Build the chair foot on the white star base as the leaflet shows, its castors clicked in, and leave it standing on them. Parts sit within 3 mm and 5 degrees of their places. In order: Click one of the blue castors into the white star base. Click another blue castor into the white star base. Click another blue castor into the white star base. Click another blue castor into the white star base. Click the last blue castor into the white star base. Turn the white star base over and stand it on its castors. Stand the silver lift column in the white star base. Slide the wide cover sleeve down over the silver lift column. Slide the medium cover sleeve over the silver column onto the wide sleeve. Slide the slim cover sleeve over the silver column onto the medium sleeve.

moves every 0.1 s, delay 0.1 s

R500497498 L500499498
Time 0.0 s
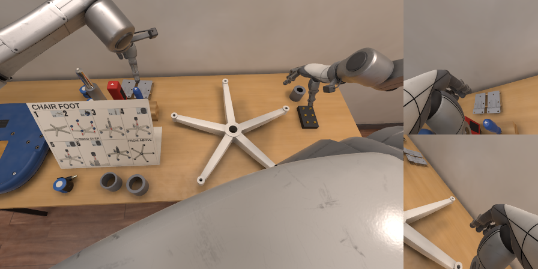C561 R592640369500600500457500590104t509490633i525612635m507613635r489613631e639525301 L447618380500600500543500410104t509510633i525388635m507387635r489387631e392564297

hold
Lr499511501
Lr499545493
L499499499i501500500r500563468
Lr501552444
Lr502523451
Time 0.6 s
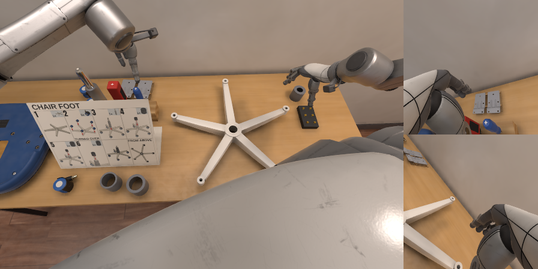C561 R592640369500600500457500590104t509490633i525612635m507613635r489613631e639525301 L446618380500600500543500410104t509510633i526388635m507387635r488453598e392564297

hold
Lr500500492
hold
hold
Rr500489501
Rr499455493
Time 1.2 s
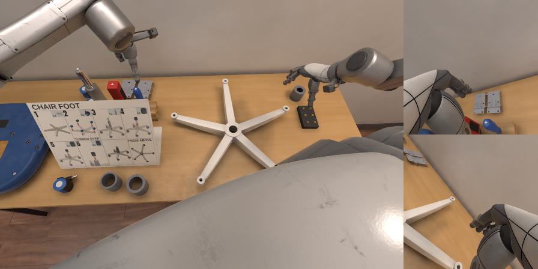C561 R592640369500600500457500590104t509490633i525612635m507613635r489610632e639525301 L447618380500600500543500409104t509510633i526388635m507387635r489457572e392564297

Ri501500500r499437468
Rr500448443
Rr500477451
Rr501496474
Rr501501492
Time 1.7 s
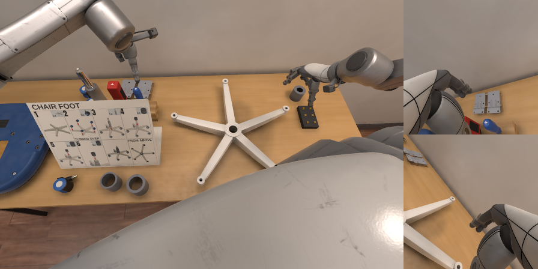C561 R592640369500600500457500590104t509490633i526612635m507613635r488543574e639525301 L447618380500600500543500409104t509510633i526388635m507387635r489457572e392564297

Rt500502501i500499500 Lt500498501i500501500
R506501495502498498500t501506501i500496501m500496500 L494501494500500498500t501494501i500504501m500504500
R516506490505496495500t501505501i500494501m500495500 L485504486499499495500t501495501i500506501m500505500
R527510489509492487500t500503500i500495500m500495500 L480506480495496485500t500497500i500505500m500505500
R536512492513486478500m500496500 L482506477491493473500m500503500
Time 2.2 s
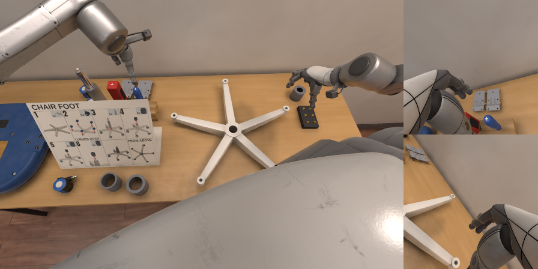C561 R598643366508599507452498588096t509495634i526606636m506608635r489544571e640527298 L442619376509600497544493411096t509505634i526394636m506392635r489457572e386566291

R539512495513482470500 L483504478488490464500m500502500
R540512495509482466500 L485502479486489461500
R539513492503482463500t499502500i500497500m500497500 L486499480485487460500t499498500i500503500m500503500r500499499e488536469
R537514486497482462500t500516502i499491501m500490500r500500497 L488496479485485460500t500484502i499510501m500510500r500500497e493537470
R532514480491482463500t500501500i500501500m500501500r501500500e503516501 L488493479484484461500t500499500i500499500m501500500r501500500e497535472
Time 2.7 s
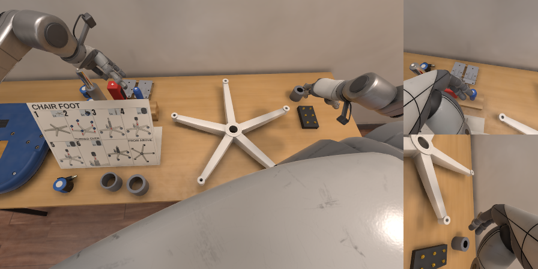C561 R620650364556578528431525568086t510500635i525601636m506602635r489544570e641529300 L438619365570570484540443428086t510500635i525399636m506398635r489457570e377582275

R527514477486482465500r500500501 L487491481484483462500m500496500r500500501
R522514476481481468500 L486492483483482463500
R517515473477480471500 L485491483482482463500m500498500
R514514471474478475500 L485489484481482463500
R511514469472478479500 L484489485481482464500
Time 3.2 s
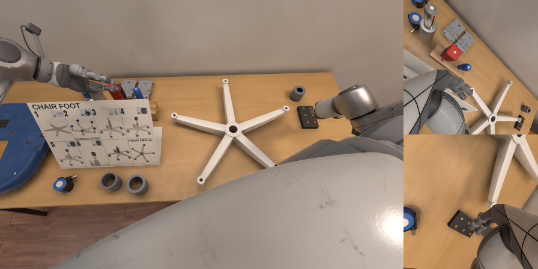C561 R633657353580550532442577526092t510497634i526605635m506606635r489544571e641537302 L432612357600510500509409461093t510503634i526395635m507394635r489457571e377598261

R508513467470477483500 L482489485480482464500
R505512467468477486500 L481490486479482464500
R503512466467476490500 L479491487479482464500
R501512466467476493500 L478492488478483465500
R499511465467476497500 L476493488478483465500
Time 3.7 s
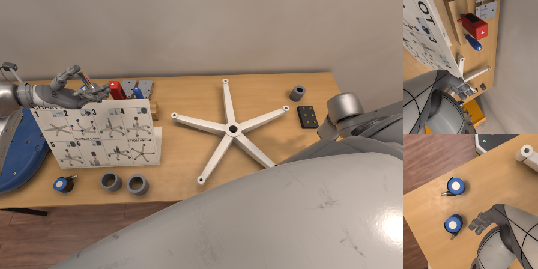C561 R636664337576552539465584458092t510497634i526605635m506606635r489544571e641542305 L421605353583458537458409491093t510503634i526395635m507394635r489457571e381613246

R497511465466476500500 L475494488478483465500
R495511464466476503500 L473497488478484465500e519526469
R494510464467476505500 L472498488478484464500
R493510465467476508500 L471501488478485464500
R492511465467477510500 L470503487478485464500
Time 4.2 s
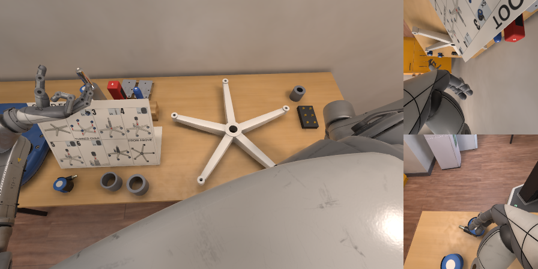C561 R633670319555577531493542409092t510497634i526605635m506606635r489544571e640546307 L406602350535445576414449503093t510503634i526395635m507394635r489457571e389624229

R491511467469478512500 L469506486478486464500
R491511470471481513500 L469508485479486464500
R493514474478486510500 L469511485479486464500
R495518480487492506500 L469513484479487464500
R498515487495497503500 L469515482480487463500
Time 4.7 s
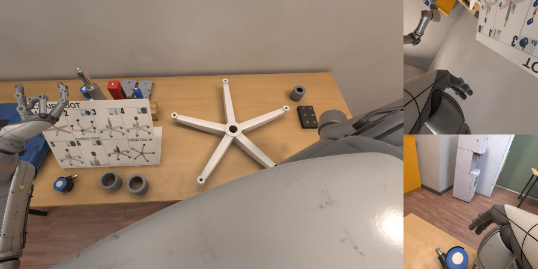C561 R628678304533594507518501402092t510497634i526605635m506606635r489544571e638555309 L387608344486475596401509488093t510503634i526395635m507394635r489457571e395629212

L469518480481487463500
L470521479482488463500
L471523478483488462500
L472525477483488462500
L473527475484488462500
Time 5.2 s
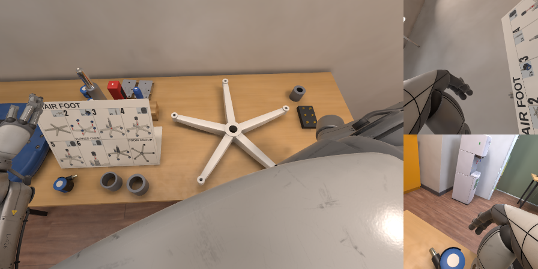C561 R628680303532595507519500402092t510497634i526605635m506606635r489544571e638556309 L371622334465526590431558457093t510503634i526395635m507394635r489457571e394627196

L475529474485488461500
L477531473485488461500
L483524478489491471500
L493511489495496486500
R500500499 L499502497
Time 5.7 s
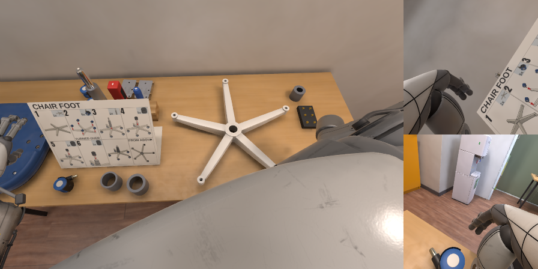C561 R628680304532595507519501402092t510497634i526605635m506606635r489544571e639556309 L362636323477561576478572435093t510503634i526395635m507394635r489457571e389620186

hold
hold
hold
hold
R500498498 L500498498
hold
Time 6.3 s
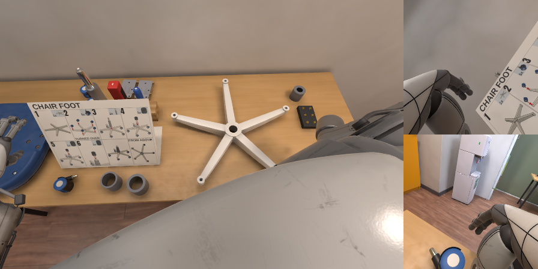C561 R628680303532595507519501402092t510497634i526605635m506606635r489544571e638556309 L362636323476561575477572434093t510503634i526395635m507394635r489457571e389620186

hold
hold
L492514487495495484500
L485528475490490468500
L482536468489488460500
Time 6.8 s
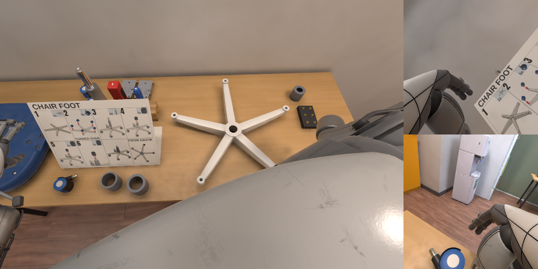C561 R628680303532595507519500402092t510497634i526605635m506606635r489544571e638556309 L359641318486570570497570429093t510503634i526395635m507394635r489457571e387617182

L484538467490488459500
L486539467490487460500
L489540467490487460500
L491541468492487459500
L494542468493487460500
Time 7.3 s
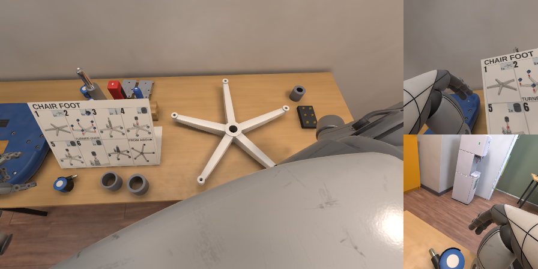C561 R628680303532595507519501402092t510497634i526605635m506606635r489544571e638556309 L354663301529576558556536425093t510503634i526395635m507394635r489457571e380606175

L496543470494487462500
L499543474495489467500
L501538484497493480500
L503531492
L504518497
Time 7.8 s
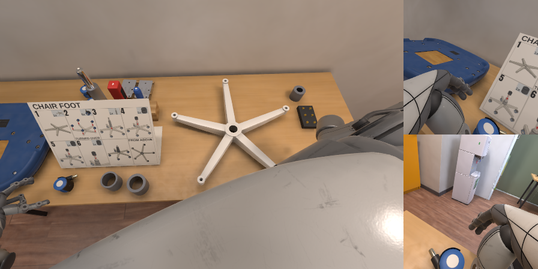C561 R628680303532595507519500402092t510497634i526605635m506606635r489544571e639556309 L355683291552561560575500434093t510503634i526395635m507394635r489457571e375602179

hold
L501499500500500500500
L500499500
hold
R500502499i500498500m500498500 L501501500i500502500m500502500
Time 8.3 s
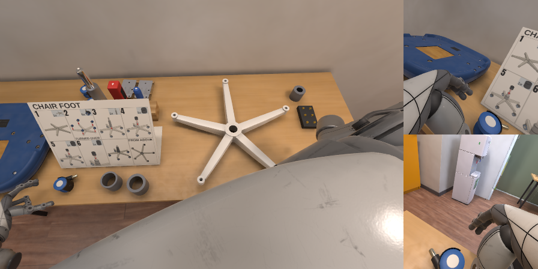C561 R628680303532595507519501402092t510497634i526605635m506606635r489544571e639556309 L355684291552561559575500434093t510503634i526395635m507394635r489457571e375603179

R504512501t501503500i500495500m500495500 L506508507t501497500i500506500m500505500
R508523502499499500500t501507500i500492500m500492500 L512515514t501493500i500509500m500508500
R510529503t502509500i500490500m500490500 L516518518t502491500i500510500m500510500
R510528503t502510500i500490500m500489500 L516517518t502490500i500510500m500511500
R508522502t502509500i500489500m500489500 L512514514500499501500t502491500i500510500m500511500
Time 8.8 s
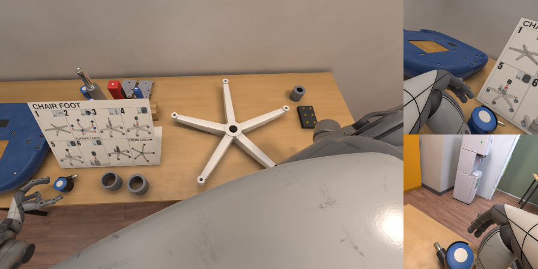C561 R632691304532595506519499402071t511507634i526593635m506594635r489544571e637566309 L361691297552561559575500434071t511493634i526407635m507406635r489457571e380611185

R506516500t502510500i500489500m500489500 L509511509t502490500i500510500m500511500
R503508499t502509500i500489500m500489500 L505505504t502491500i500511500m500510500
R501502499t502509500i500490500m500489500 Lt502491500i500511500m500510500
Rt502510500i500495500m500495500 Lt500502500i500499500m500505500
Rt500499500i500499500m501500500 Lt500501500i500501500
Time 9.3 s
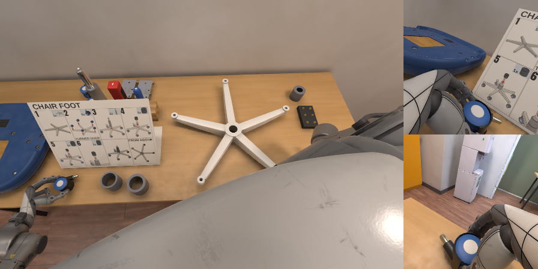C561 R633695305532595506520499402044t513519634i526579636m506579636r489544571e636569309 L363694300551562560576500435050t513485634i526418636m507422635r489457571e383615187

Rt501514497i499493498m500493497r500500498 L500500499t501484498i499509498m500505498r500500498
Rt502529492i498484496m500485495r500500497 Lt503468493i498518496m499513495r500500497
Rt504540487i498479494m499480493r500500497 Lt504457487i497523494m499518493r500500497
Rt503537488i498479494r500500497 Lt503461488i498523494m499516494r500500497
Rt503538487i497476493m499478492r500500497 Lt504459486i498527493m499517494r500500497
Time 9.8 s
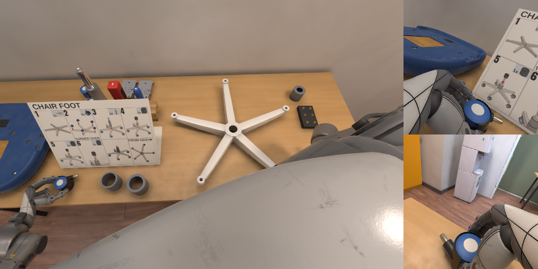C561 R633695305532595506520500402039t514523633i526578635m506578635r489544568e636569309 L363694300551562560576500435039t514479634i525417635m506432632r489456568e383615187

Rt503538487r500500497 Lt503460486i497530492m500509498r500500497
Rt503536488r500501497 L500499500t503463488i497528493m500505500r500499497
Rt502534489i497478494m500480493r500501497 Lt501471492i498521496m500501501r500499497
Rt502531491i497479495m500481494r500501497 Lt500480495i498517497m500497502r500499497
Rt502529492i498480495m500482494r500501497 L500500500t499484497i498515498m500495503r500499497
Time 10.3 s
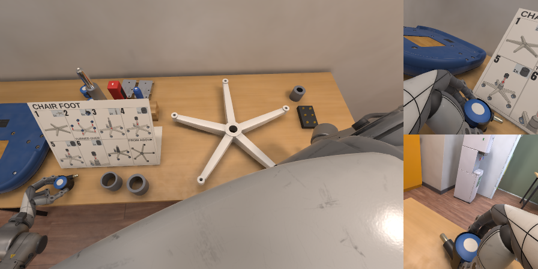C561 R633695305532595506520500402039t514523633i526578636m506578635r489545563e636569309 L363694300551562560576500435038t514479634i527417636m507433632r489455563e383615187

Rt501527493i498481495m500483494 Lt499488498i498514498m500493503
Rt501525494i498482496m500484495r500501498 Lt499489498i498513498m500492503r500499498
Rt501523495i497483496m500485495 Lt499489498i498516497m500492504r500499499
Rt500522495i497484496m500486495 Lt499484497i498519496m500495503
R500493499t500521495i498485496m500487496 Lt500475494i498523495m500500501
R500480499t500522495i498485496 Lt501471492i497525494m500501501
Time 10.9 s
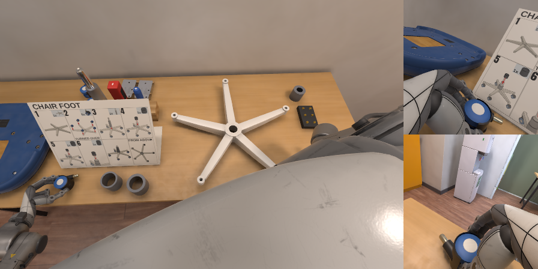C561 R633695305532595506520500402039t514522633i526577636m507577635r489546560e636569309 L363694301551562560576500435039t514480634i527418636m507433632r489454560e383615187

R498469506506502497500t501526494i498483496m499485495 Lt501469492i497526494m500503501
R493464517515505493500t501529492i497482495m499484494 Lt500473493i497524494m500501501
R487467529524510490500t502530492m499483494 Lt500471493
R483472537531514489500t501529492 Lt500474494i497520496m500499502
R480478543535516490500t501529492 Lt499477495i497519496m500498502
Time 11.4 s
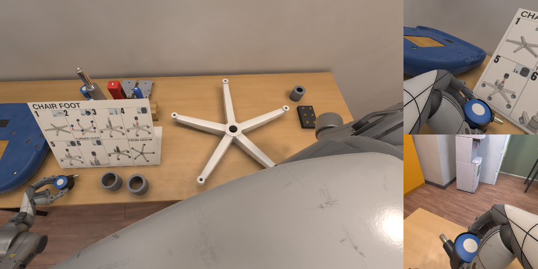C561 R630678317546584528509527404039t514522633i526577636m506577635r489546560e639556309 L363694301551562560576500435038t514480634i527418636m507433633r489454560e383615187

R479482546537518493500t501529492m500484494 Lt499479495i498518496m500497502
R478484547538519496500t501528493 Lt499481496i498517497m500496503
R477485548538519499500t501527493 Lt499482497m500495503
R476485547538519502500t501526493 Lt498482497i498516497
R475486547537520505500t500526494i498483496m500485495 Lt498483497
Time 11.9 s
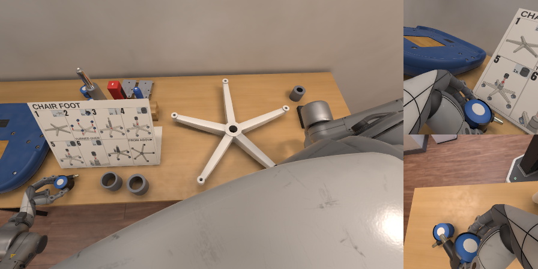C561 R619669343566551554485580443039t514522633i526577636m506577635r489546560e639559308 L363694301551562560576500435039t514480634i527418636m507433633r489454560e383615187

R475487547537520508500t500525494m500486495 Lt498484497m500494503
R475488547537519511500t500525494 Lt498484497
R475488545536518514500t500524494 Lt498485497i498515497
R475489544535517516500t500524494i497484495 Lt498485497
R475491543534517518500t500524495 Lt498485497
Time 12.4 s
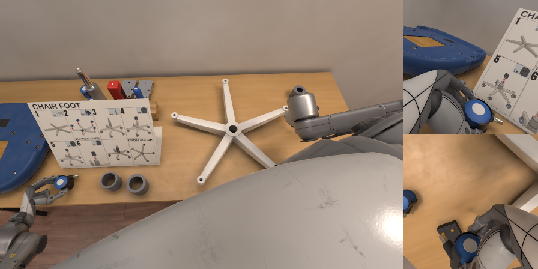C561 R607662367578531554458590510039t514522633i526577636m507577635r489546560e637571306 L363694300551562560576500435039t514480634i527418636m507433633r489454560e383615187

R475494541533516521500t500525494 Lt498484497i498516497
R476498538532513522500t500528493i498482495m500484494 Lt498483497i497518497
R479503533529511521500t501531492i498481495m500483494 Lt498483497
R484511524521507516500t501532491i498480495 Lt498483497i498516497
R491520514511503508500t501532491 Lt498484497
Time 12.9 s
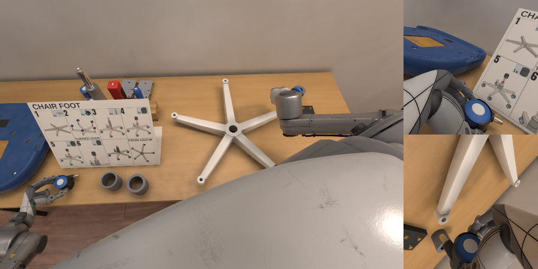C561 R596662385580532550441553561039t514522633i527577636m507577635r489546560e632590301 L363694300551562560576500435039t514480634i527418637m507433633r489454560e383615187

R496520506t501531491 Lt498484497
R499512501t501530492i497481495 Lt497485497
R500503500t500528493i497482495m499484494 Lt497485497
Rt500526494m499485495 Lt497485497
Rt500525494i497483495m500486495 Lt497485497
R500501499t500523495i497484496 Lt497485497
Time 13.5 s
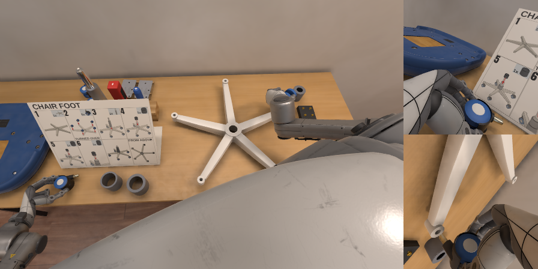C561 R595667387580532551440550563039t514522633i527577636m507577635r489546560e629596300 L363694300551562560576500435039t514480634i527418636m507433633r489454560e383615187

R501504500t500523495m500487496 Lt497485497
R501506501t500524495 Lt497485497
R501505501t500526494m499486495 Lt497485497
R500505500t500527493i497483495m499485494 Lt497485497
R500507499t500528493i497482495 Lt497485497
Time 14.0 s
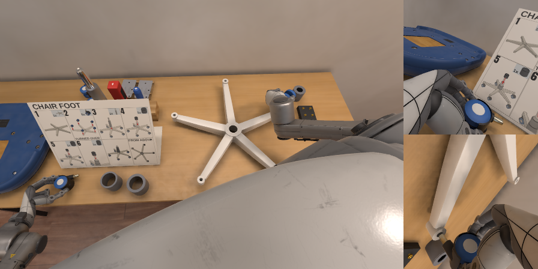C561 R596670388580532551440550563039t514522633i526577636m507577635r489546560e628597300 L363694300551562560576500435039t514480634i527418636m507433633r489454560e383615187

R500509499t501529492m500484494 Lt497485497
R500511499t501532491i498480494m500483494 Lt497485497
R500508499t501532491 Lt497484497
R500504499t501532491 Lt497484497
Rt501530492 Lt497484497
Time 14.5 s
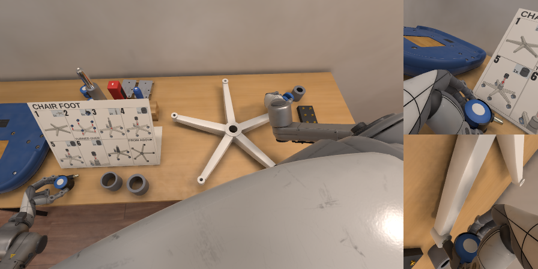C561 R596675388580532551440550563039t514522633i527577636m507577635r489546560e626600299 L363694300551562560576500435039t514480634i527418636m507433633r489454560e383615187

Rt500529493i497481495m500484495 Lt497485497
Rt500527493i497482495m500485495 Lt497485497
R501501499t500526494i497483495m500486495 Lt497485497
R503504500499500502500t500524494i497484495 Lt496485497
R505508501498500504500t499524495i497484496 Lt496484497
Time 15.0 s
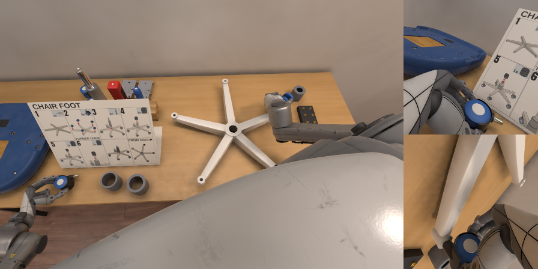C561 R596676388579533551439549562039t514522633i526577636m507577635r489546560e626600299 L363694301551562560576500435039t514480634i527418636m507433633r489454560e383615187

R506511502497500506500t500524495 Lt496484497
R506512502497500507500t500528493i498483495m500485495 Lt496484497
R506513501497500507500t500530492i498482495 Lt496485497
R505512501498500506500t500531492m499484494 Lt496485497
R504511500500500505500t501531492i497481495 Lt496485497
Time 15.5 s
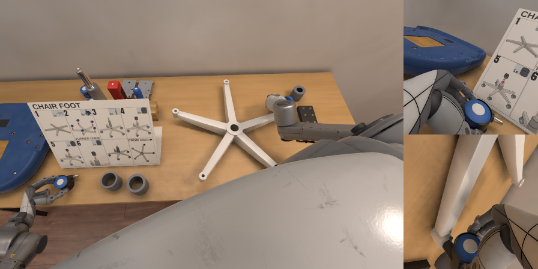C561 R599682389576543549435546560039t514521633i526576635m507577635r489546560e627600298 L363694301551562560576500435039t514480634i527418636m507433633r489454560e383615187

R503511500501500504500t501531492 Lt496485497
R502512500503500504500t500531491 Lt496484497
R502512500503500503500t501531492i497483495 Lt496484497
Rt503532491i498485495m500487495 Lt496485497
R503507499500500501500t503534492 Lt496485497
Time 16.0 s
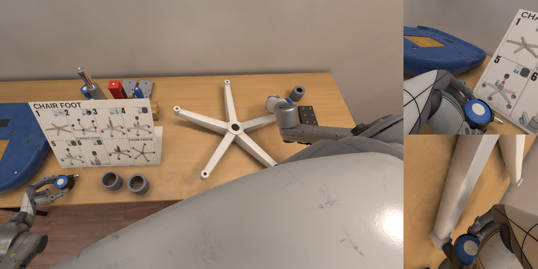C561 R600685391574545551433541562039t513518633i526573635m506573634r489546560e627603298 L364694302551561560576500435039t514480634i527418636m507433633r489454560e384615189

R502501499498500500500t504538490i498485495m500486495 Lt496485497
R500495499497500498500t504540489i497483495m500485494 Lt496485497
R498490498499500496500t504538489 Lt496485497
R495484496502500494500t503534490e501495505 Lt496484497
R493481495503500492500t502529493i497482495m500486495 Lt496483497i498517497
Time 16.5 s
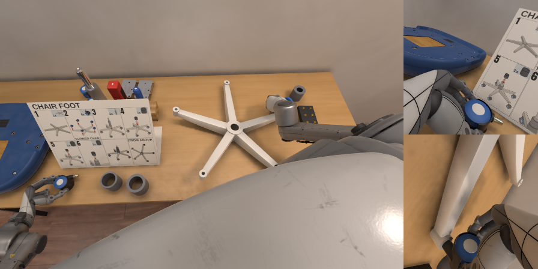C561 R598681389576542550435546561038t514522633i526577636m506574635r489546560e627600298 L363694300551562560576500435039t514480634i527418636m507433633r489454560e382615187

R492481496503500491500t502526494i498485496m501488496 Lt496483497i498516497
R492481497504500491500t501523495i498486496m501490496 Lt496484497
R494485497503500493500t501521496 Lt496484497
R497492498501500496500t501519497m501490497 Lt496484497
Rt501520496i498484496 Lt496485497
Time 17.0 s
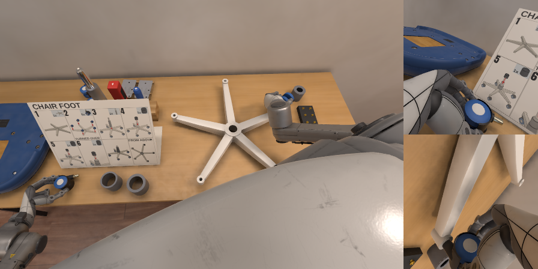C561 R595674388580530552440550563038t514522633i526577636m505575635r489546560e626600299 L363694300551562560576500435039t514480634i527418636m507433633r489454560e383615187

Rt501523495i498483496m501488496 Lt496485497
R500498499499500499500t501525494i498482495m501487495 Lt496485497
Rt501526493i497482495 Lt496484497
Rt501526494 Lt496484497
R500501499500500500500t500513498i498491498m500493498 L501493499t496484497
R501503498500500501500t500499500i501500500m500499500 L501479499t496485497
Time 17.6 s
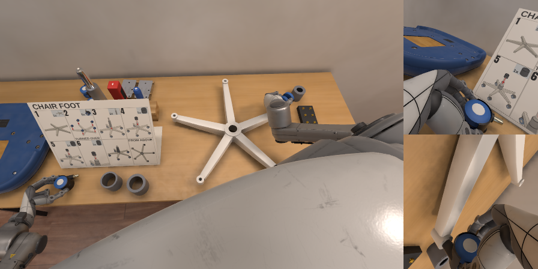C561 R595674388580529552441550563038t514522633i526577636m506575635r489546560e626600299 L363694300551562560576500435039t514480634i527418636m507433633r489454560e383615186

R502503498500500501500m500501500 L501462503500500500500t496487497i498514497
R501501498i500501500 L502448508499499499500t497489498
R499499498t500500499m500501500 L504440515499498499500t497487497
Rt500499500i499501500m500501500 L507438520499498499500t497483496i497519496m500495502
R498499498t499496500i500505500m500506500r500500501 L510437523498498501500t498478495i497521495m500497502e492492500
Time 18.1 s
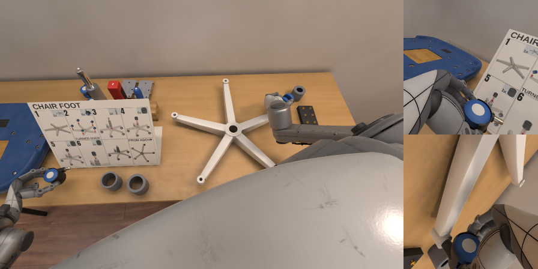C561 R596675387580530552440549563043t514519633i527580636m506576635r489546560e626601299 L364671305550563560577499437039t514480634i527418636m507433633r489454560e382610179

R497498497t499491500i499511499m500511500r500498505 L512437525497499503500t498476495i497522495m500498502e488491507
R492496494t498488500i499511499m501513500r500497507 L513438527497500505500t498475494i497523494
R483493488t498489500i499510499m501512500r500497507 L515440528497501505500t498475494
R474488481t498490500i500509500m501511500r500499506 L516440528496501506500t497476495i498519496
R468481474499499499500t498491500i500510500m500511500 L518441529496501506500t497477495m500497502
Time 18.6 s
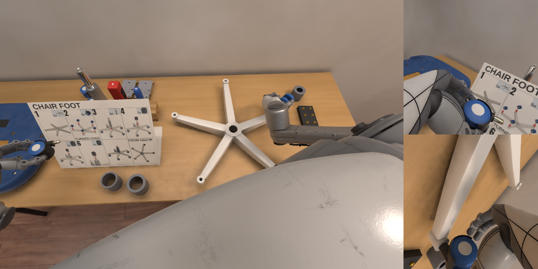C561 R590673384580530552440549563071t511506633i526593635m507592635r489543568e625603298 L371640318545569556578500438038t514480634i526418636m507433633r489454560e374606187

R476479471494495491500t498490500i500510500m500511500r500501503 L520441530496501507500t497477495e475485541
R495483473487488480500t499494500i500507500m500508500e507484511 L522443530496501507500t497479495i498518496m500496502e475482547
R513488476481483472500t500498500 L524444531496502508500t496481496i498517497m500495502
R524492477477480469500 L527445533496503509500t496482496
R529495476476479469500 L530447534495504510500t496482496m500494502
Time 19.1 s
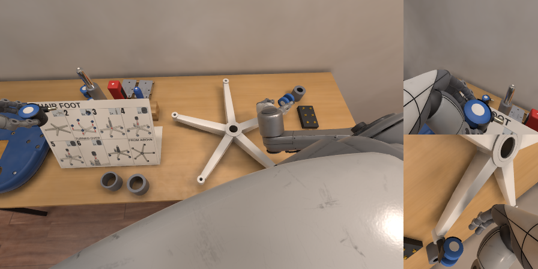C561 R586664371576519562449576539094t510496633i526606635m507606635r489544571e630593301 L382611334536579550577506436039t514480634i527418636m507433633r489454560e363597212

R530497476476479470500 L533449534495504511500t496483496
R532498476475479472500 L536453534496505512500t496483496
R534498476474478473500 L540457535496506513500t496481496i497520496m500495503e502473574
R535499475474477474500 L545463535496508514500t496480496i497522495m500496503e509472574
R536501475473477475500 L550470535497509516500t496479495e516474571
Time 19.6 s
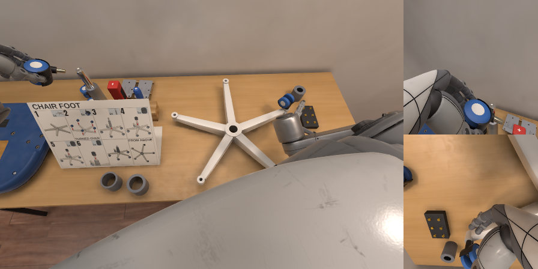C561 R600663359555517581490598486094t510496633i526606635m507606635r489544571e637575305 L400588352521589541569516429039t514480634i526418636m507433633r489454560e363584249

R537502475472477476500 L555481534498510518500t496479495i498519496m500496502e523479567
R538502475471477477500 L558493531499511520500t496480495i498518496m500495502e529484561
R538502475471477479500 L559507526500512521500t496481496e532492551
R538502475470476480500 L559519521501513521500t495481496i498517496e533500541
R538503475469476482500 L556531516502513520500t495482496e531507531
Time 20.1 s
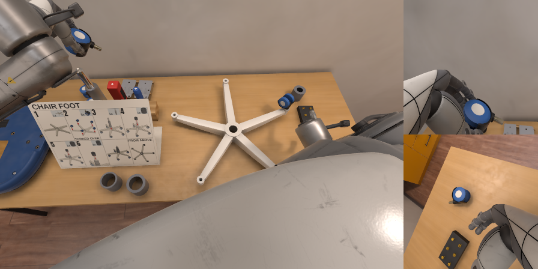C561 R617666346530543585542574447094t510496633i526606635m507606635r489544571e639558306 L428584368496593536545534417039t514480634i527418636m507433633r489454560e377577278

R539504475468477483500 L553540511503513518500t495482496e530513524
R539505475467477485500 L548546506504512517500t495479495i497522495e527517517
R538507476466477487500 L543551502504512516500t496478495m500496502e527520512
R537509477466478489500 L539555500505511515500t496477495e525522507
R535512479467479490500 L536558497505510514500t495477494e525524504
